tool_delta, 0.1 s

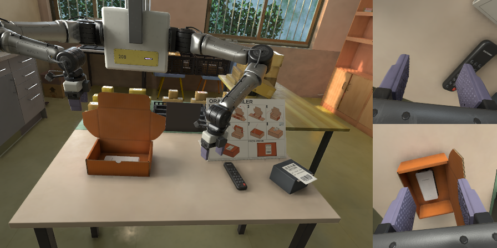R -386 368 826, -1 100 10, -6 -10 99, 60. L 155 525 782, 0 100 0, 85 0 53, 66. Base. Camera 1436, 4 45 89, 100 -9 0

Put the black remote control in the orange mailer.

R500500500 L469544500500500518500 B500500500
